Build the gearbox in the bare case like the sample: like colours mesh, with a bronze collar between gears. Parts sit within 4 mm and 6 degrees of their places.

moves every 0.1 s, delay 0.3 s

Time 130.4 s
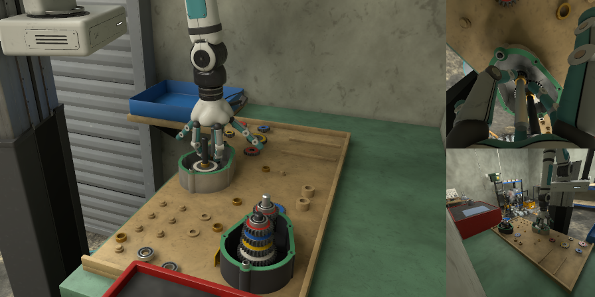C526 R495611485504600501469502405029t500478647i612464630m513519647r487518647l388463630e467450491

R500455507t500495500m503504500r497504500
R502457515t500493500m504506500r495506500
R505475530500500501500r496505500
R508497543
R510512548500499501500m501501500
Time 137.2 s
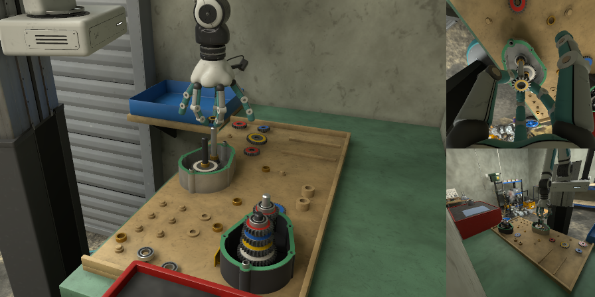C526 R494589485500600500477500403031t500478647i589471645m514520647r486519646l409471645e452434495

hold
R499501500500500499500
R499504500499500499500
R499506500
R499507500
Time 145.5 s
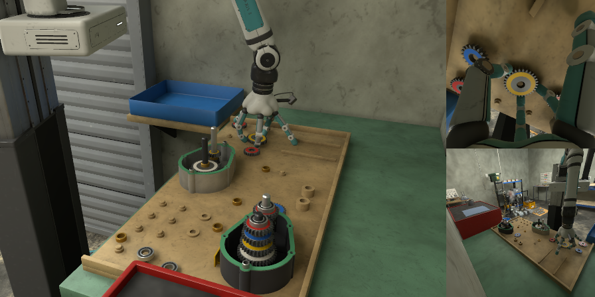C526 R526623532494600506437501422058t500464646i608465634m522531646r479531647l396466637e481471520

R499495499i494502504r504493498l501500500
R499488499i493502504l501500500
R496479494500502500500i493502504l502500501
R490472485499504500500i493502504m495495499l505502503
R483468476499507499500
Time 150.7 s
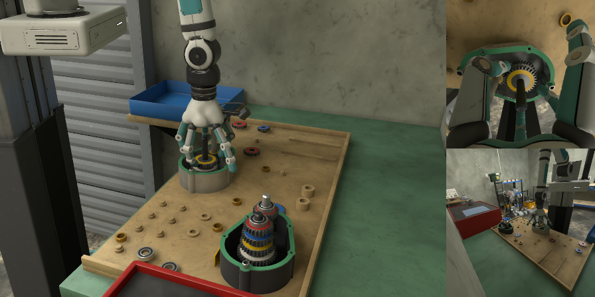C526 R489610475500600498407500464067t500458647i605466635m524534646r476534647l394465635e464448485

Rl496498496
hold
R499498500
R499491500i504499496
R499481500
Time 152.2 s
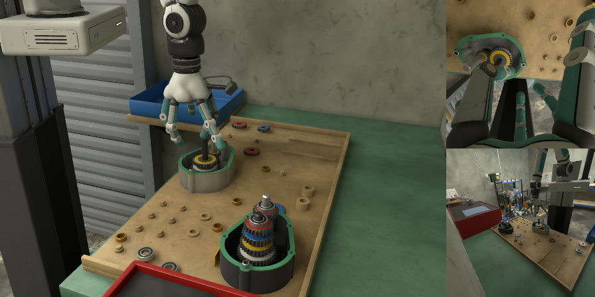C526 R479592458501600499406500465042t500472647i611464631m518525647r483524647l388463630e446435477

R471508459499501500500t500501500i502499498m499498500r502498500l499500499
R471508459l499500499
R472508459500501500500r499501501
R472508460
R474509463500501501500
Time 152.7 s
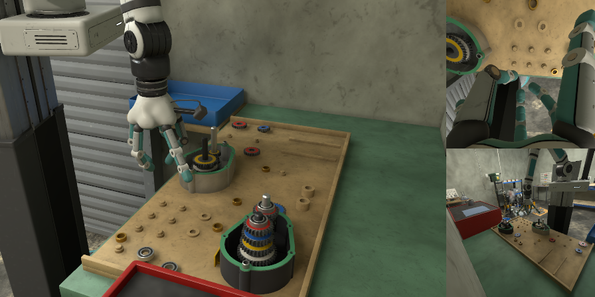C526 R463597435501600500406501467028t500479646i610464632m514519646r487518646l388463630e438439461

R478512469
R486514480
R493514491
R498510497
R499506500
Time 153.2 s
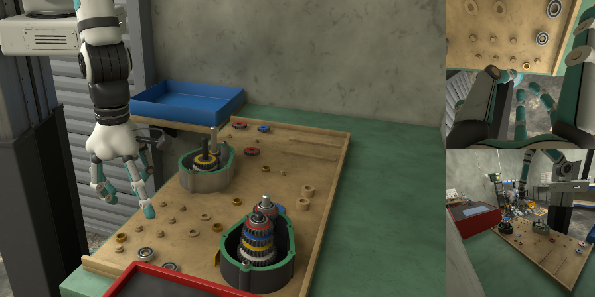C526 R451603415500600501405500469031t500477647i613463629m514519647r486519646l387463629e432447449

hold
hold
hold
hold
R500500501
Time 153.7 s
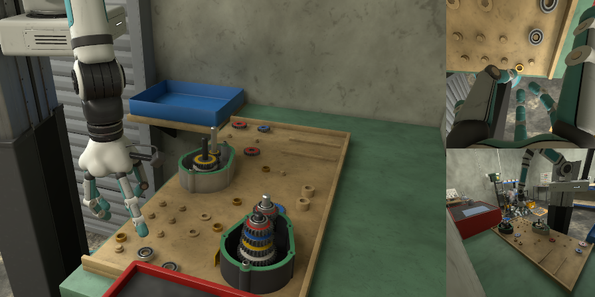C526 R450607414500600500405500468031t500477647i613463629m514519647r486519646l387463629e432449446

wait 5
R500499502
hold
hold
R499499501
hold
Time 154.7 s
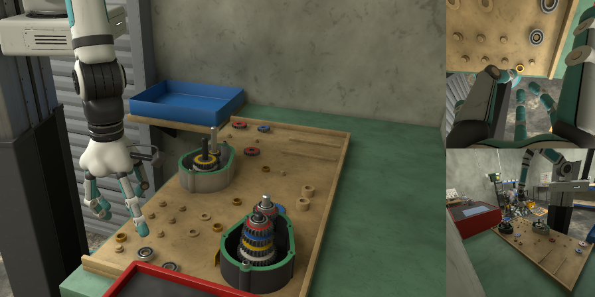C526 R450607414500600500405500468031t500477647i613463629m514519647r486519646l387463629e432449446

R499500501
R499507501
R499514502
R500517502
R500517501
R499517501
R499516501
R499515501
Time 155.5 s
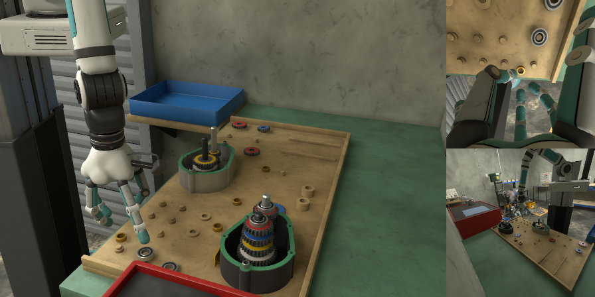C526 R450613414500600500405500469031t500477647i613463629m514519647r486519646l387463629e434455443

R499514501
R499512501
R500508501
R500504501
Rt500502500m499498500r501499500
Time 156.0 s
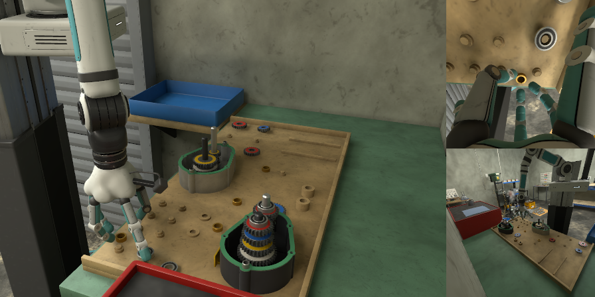C526 R450622414500600500405500469031t500477647i613463629m514519647r486519646l387463629e436462439

Rt500505500m497495500r503496500
hold
Rt500505500m497496500r503496500
Rt500505500m497496500r503496500
Rt500505500m497496500r503496500
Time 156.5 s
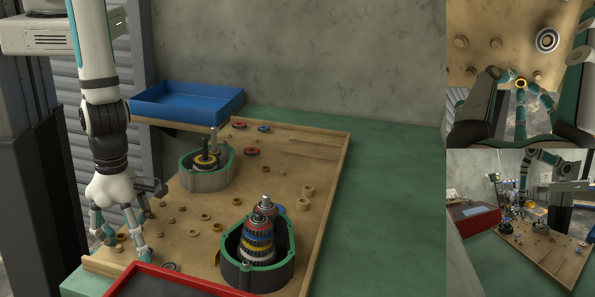C526 R450623414500600500405500468026t500479647i613463629m512517647r488517647l387463629e437463439

Rt500501500m500499500r500499500
R498502502t500504498i499501501m498497498r502497498l502501502
Rt500507495i496502504m496495496r504495496l506502505
Ri493502506
Rt500508496m496495497r504494497l506502505
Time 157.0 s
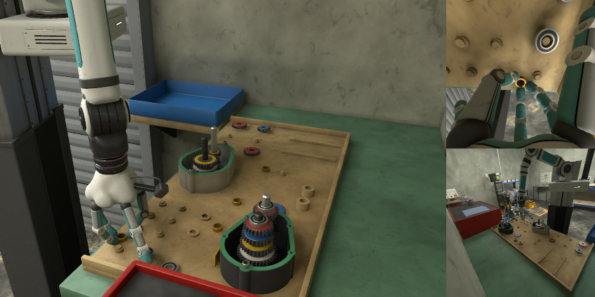C526 R450623414500600500405500469019t500483648i613463629m510514647r490515647l387463629e436463439

Rt500507497i494502505l506502505
Ri494502505l506502505
Ri494502505l506502504
Ri494502504l506502504
R499500501i497501502l506502504
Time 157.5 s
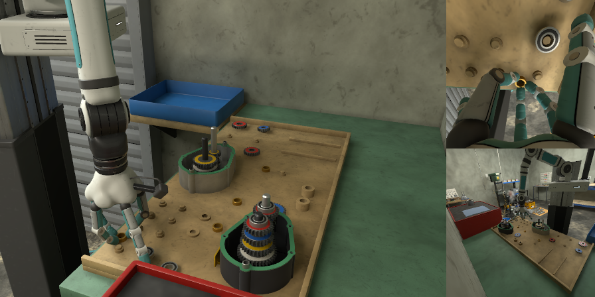C526 R450623414500600500405500469017t500483646i606466636m510513646r490514646l395466636e436463439

R499493501r503495497l507502504
R500484503i497501502l507502504
R506475510500499500500
R512470519500497500500l505502503
R519471530500495500500
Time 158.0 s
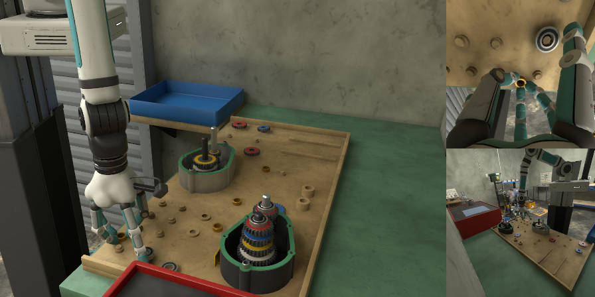C526 R450622414500600500405500469017t500483647i600468640m510513646r490514647l404469642e436460440

R525476538500493500500
R527479541500492500500
R527479542500493500500
R527478542501493500500
R527479541501493500500
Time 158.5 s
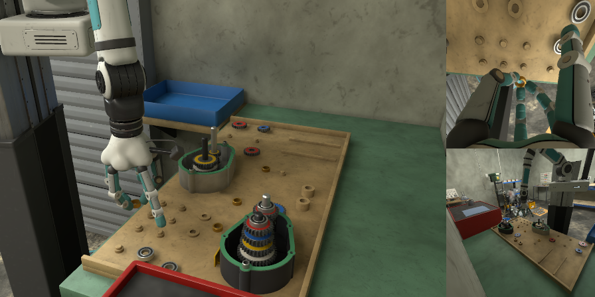C526 R459608429500600500408500460017t500483647i597469642m510513646r490514646l410471645e442447455

R526479540501493499500
R527479541500492499500
R527479541500492500500
R526479540501493500500
R525481538501494500500m495496497
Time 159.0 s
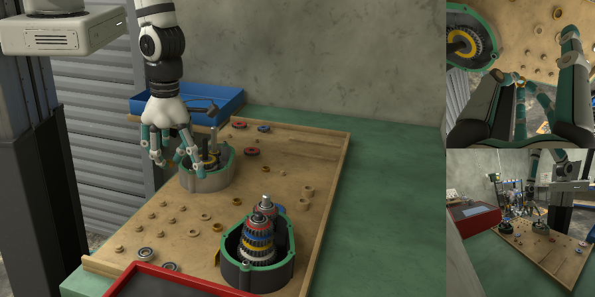C526 R474596451500600500414500448017t500483647i597469642m510513646r490514646l410471645e447437475

R523486535501494500500
R517496525501495500500
R509504514501497499500
R503507505
R500505501
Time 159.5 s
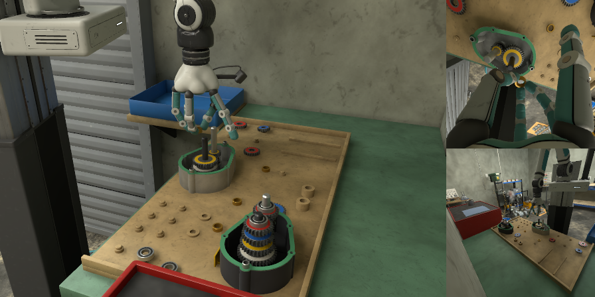C526 R488587472499600499422499438017t500484647i597469642m509513646r490514647l410471645e448433489

hold
R499501500
hold
hold
R499499499
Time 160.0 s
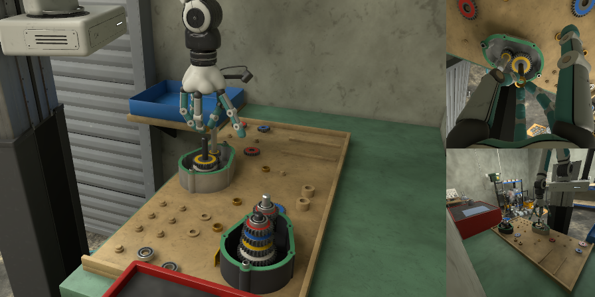C526 R490590475500600500423500436017t500484647i597469642m509514646r490514647l410471645e451434489

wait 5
R498499499
hold
hold
hold
R499501499499500502500
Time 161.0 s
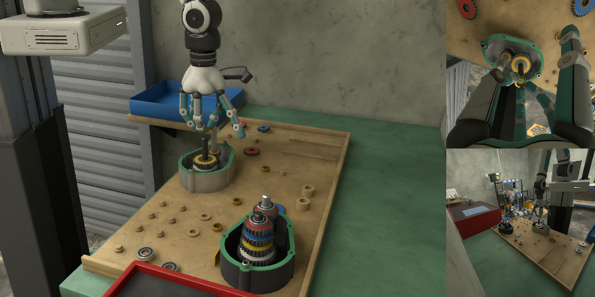C526 R489590475500600500423500436017t500484647i597469642m509514646r490514647l410471645e450434489

R499502499499500503500
R500502500499500504500
R500502500499500504500
R499502500499500503500
R499503500499500503500
R499504500500500502500
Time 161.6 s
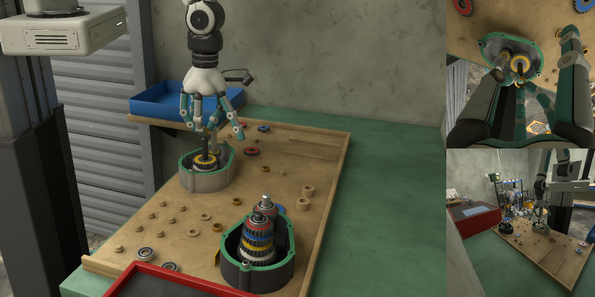C526 R489591474495600499423495436017t500484647i597469642m509514646r490514647l410471645e453436489

R499506500
R499507499
R499506499
R499506500m497495498r504494497
R499508500
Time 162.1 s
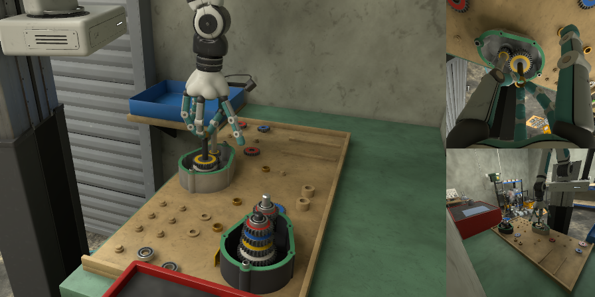C526 R489594475491600498423492436017t500484647i597469642m509514646r490514647l410471645e456438489

R499513500
R499518499
R499521499
R499520500
R499514500
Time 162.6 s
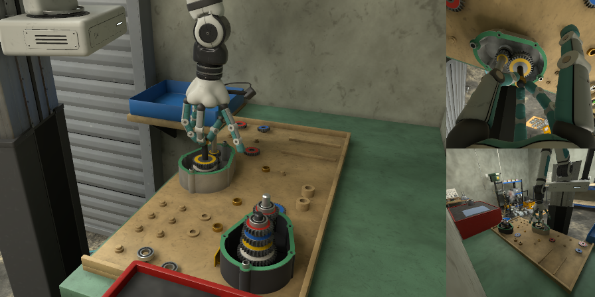C526 R489600475491600498423492436017t500484647i597469642m510513647r490514647l410471645e460443487

R499507500t500505498m497497498r503496498
R499503500t500502499m499499499r501498499
Rt500499500m500501500r499500500
Rr500501500
Rt500499500m501501500r499501500
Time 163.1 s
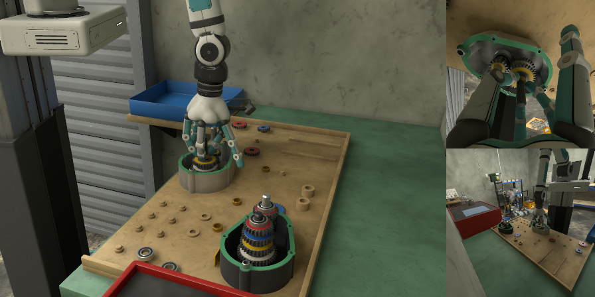C526 R489608475491600498423492436018t500483647i597469642m510513647r490514647l410471645e465448486

hold
Rt500497500m502502500r498502500
Rt500496500i506498496m503504500r498503500l491497495
Ri509497493l487496492
Rl487496492
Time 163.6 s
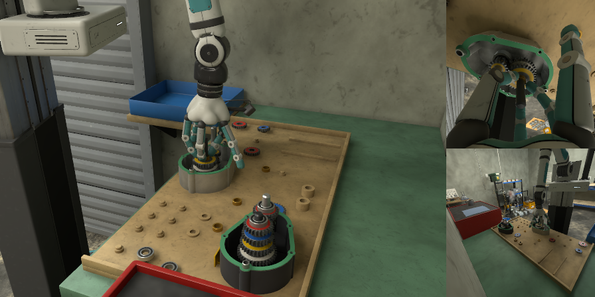C526 R489608475492600498423492436021t500482647i597469642m511515647r489515647l410471645e465448486

Ri508497494l487496491
Ri509497493l488496491
Ri507498494
Ri504499496l495498495
hold
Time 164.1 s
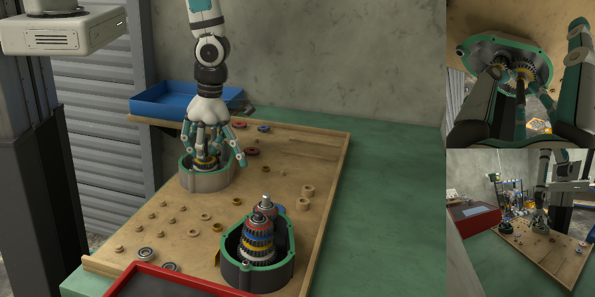C526 R489608475492600498423492436029t500478647i607465634m513518647r487518647l395466636e465448486

Ri504499496
Ri504499496
R499498499
R499490499
R499480500
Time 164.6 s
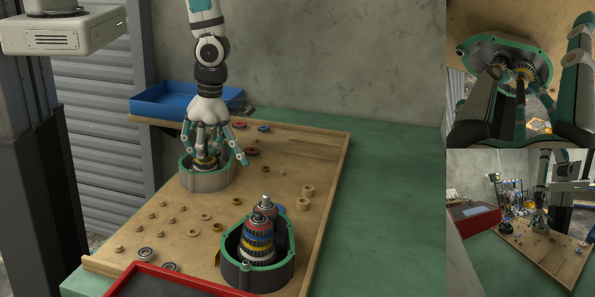C526 R489608475492600498423492436029t500478647i610464632m514518647r487518647l388463629e465448486

R499469500
R502462501500499500500t500499500r500501500
R515466505501495499500r499501500
R531478509501491498500
R542495512501489498500
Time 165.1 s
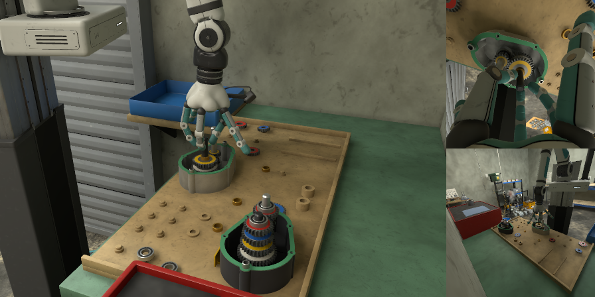C526 R490595475492600498424492436029t500478647i610465632m514518647r487518647l388463629e457439489

R546509513502488498500
R547516513502487497500
R545518513501488497500
R541519512501489497500
R536520511501490497500
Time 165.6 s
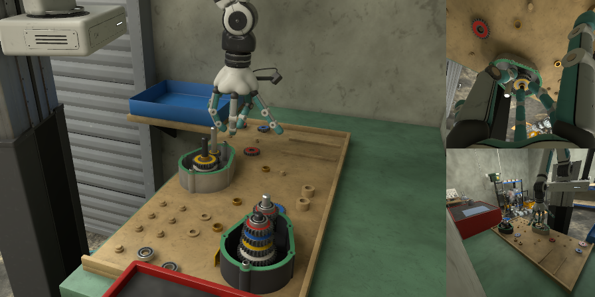C526 R512594481496600499438497421030t500477647i610465632m514518647r486519647l388463629e463444493

R524519507501493497500
R511517503500496498500
R503511500500499499500
R500506499
R499502499
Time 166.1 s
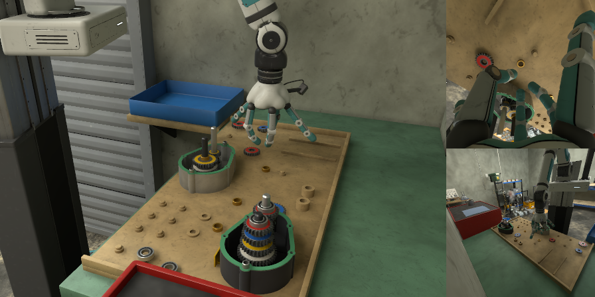C526 R529605487499600500451499413030t500477647i610465632m514518647r486519647l388463629e473457496

hold
hold
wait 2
R499508500
R499516500
R499519500
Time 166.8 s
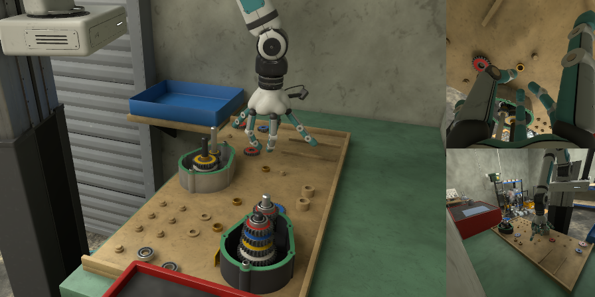C526 R529607487500600500451500413030t500477647i610465632m514518647r486519647l388463629e474458496

R499518500
R498519500
R498518500
R499515499
R499513499
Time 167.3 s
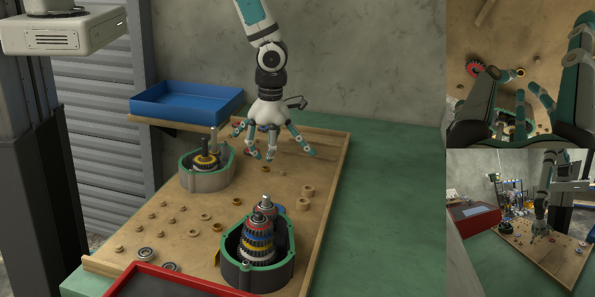C526 R529616487500600500451500413030t500477647i610465632m514518647r486519647l388463629e478466495

R499510499
R499507500
R499503500
Rt500499500m501501500
Rt500504500i503499497m498496500r503497500
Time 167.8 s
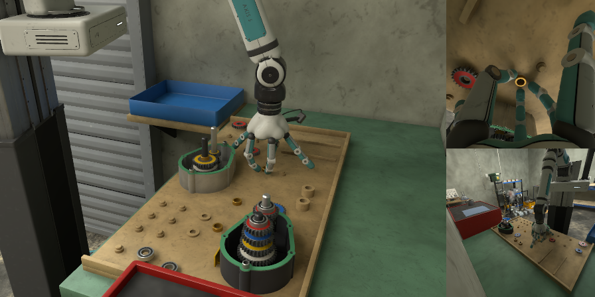C526 R529623487500600500451500413030t500477647i610465632m513518647r486519647l388463629e481471495

Rt500505500m497495500r504496500
Rt500505500
Rt500506500m497495500r503495500
Rt500505500m497496500r503495500
Rt500503500m497495500r503495500
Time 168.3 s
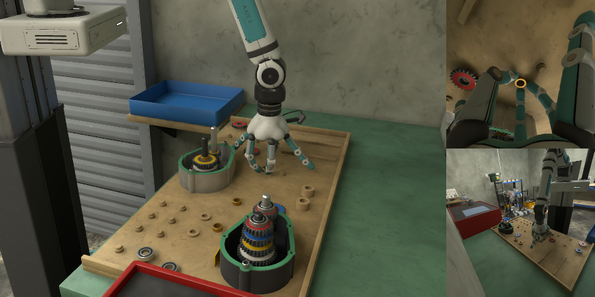C526 R529623487500600500451500413022t500481647i610465632m511515647r489516647l388463629e481471495

Rt500503498m498497498r502498498
Rt500507496i500500499m497495496r503496496l504501503
Rt500508495i496501503m496495496r504496496l506502505
Rt500507496i494502505l506502505
Ri495501504l506502505
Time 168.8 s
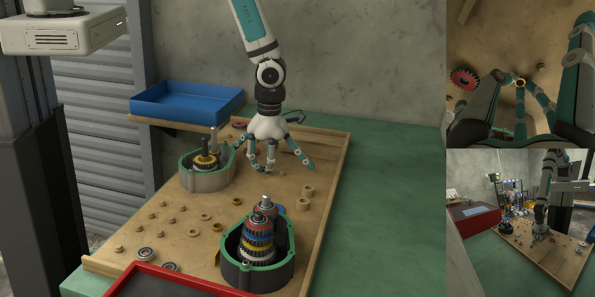C526 R529623487500600500451500413017t500483647i609465633m510513647r490514647l388464630e481471495

Ri497501502l506502505
Rm497496497l506502504
R498497499i499500501l506502504
R498490499i497501502l506502504
R496480499500499500500i496501502l506502504
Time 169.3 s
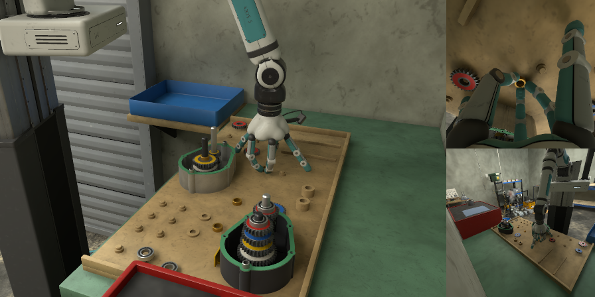C526 R529623487500600500451500413017t500484646i600467640m509513646r490514646l397466637e481471495

R492470500i498501501l507502504
R485463499500498500500i498501501l507502504
R477460498500497500500i496501502l506502503
R470461498500495500500
R466463499500495500500
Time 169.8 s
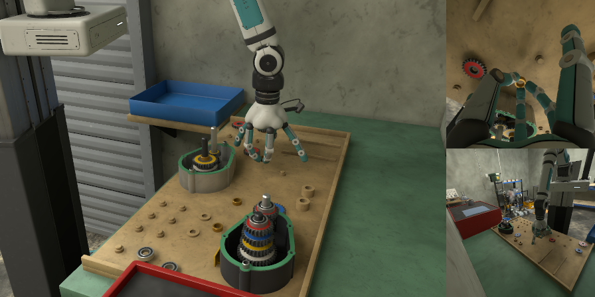C526 R525611487500600500453500412017t500484646i597469641m510513646r490514646l407469643e475460495

R464465499500495500500i497501502
R463466498500494501500
R463470497500494501500
R464477498500494501500
R470487499500495501500
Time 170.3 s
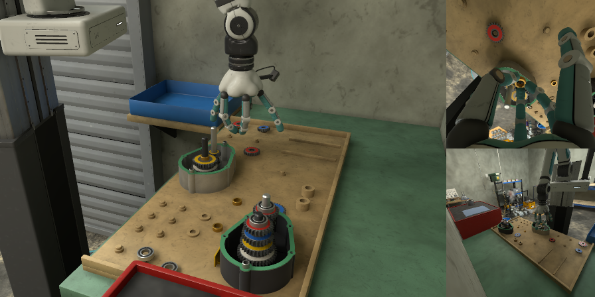C526 R507591486501600500462500408017t500484646i592470644m510513646r490514646l410471644e459439496

R482499499i501500499m496496498
R491506499
R497506499
R499503499i498500500m496495497
R499501499
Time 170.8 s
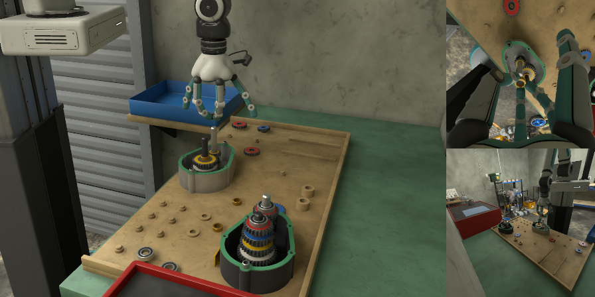C526 R494587485500600500468500405017t500484646i592470644m510513647r490514646l410471644e451433496

Ri497501501
hold
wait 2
R500502500500499499500
R500505500
R499507500
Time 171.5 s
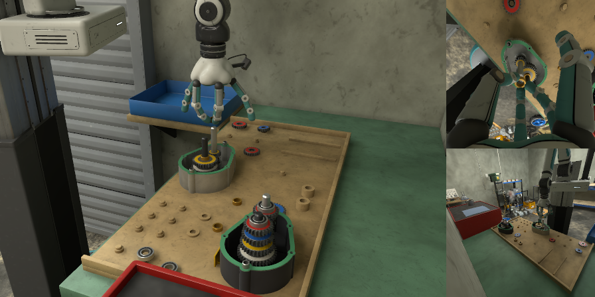C526 R494588485500600500468499405017t500484646i589471645m510513647r490514646l410471644e451433495

R499508500
R499508499
R499507499
R498508500
R499511500
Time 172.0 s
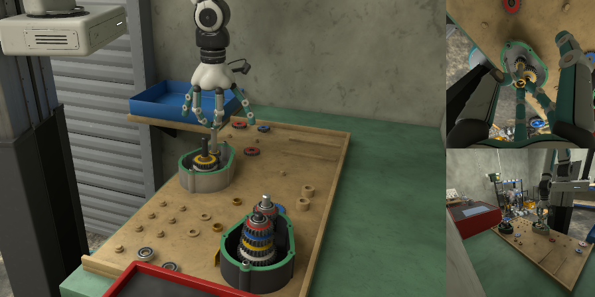C526 R495592485501600499469500405017t500484646i589471645m510513647r490514646l410471644e455436495

R499517500499500499500
R499523499
R499525499500500500500
R499523499
R499516500
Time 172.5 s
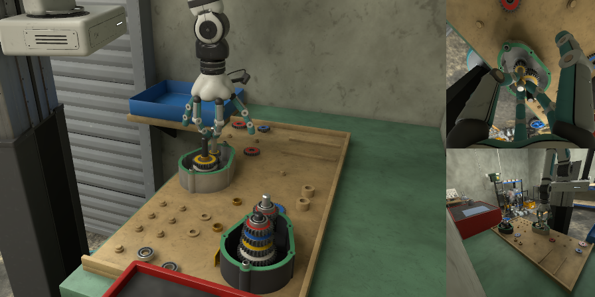C526 R495600485501600499468499405017t500484646i589471645m510513647r490514646l410471644e461442494

R499509500t500505498m497496498r503497498
R499503500t500502499m499499499r501499499
Rt500499500m500501500r500501500
hold
Rt500499500m501501500r500501500
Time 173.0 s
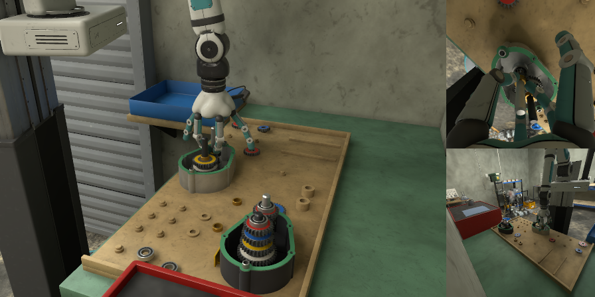C526 R495608485501600499469499405017t500483647i589471645m510513647r490514646l410471644e466448492

Rt500499500r499501500
Rt500497500m502503500r498502500
Rt500496500m502503500r498503500
Ri511496494m502503500r498502500l489497494
Ri516495491l484495490
Rt500499500i514496492l484495490
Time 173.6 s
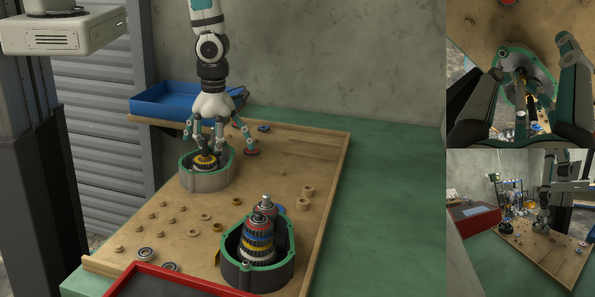C526 R495608485501600499469499405023t500481647i589471645m511516647r488516647l410471644e466448492

Ri512496491l487496490
Ri510497492
Rl494498495
Ri505498496
R499498499
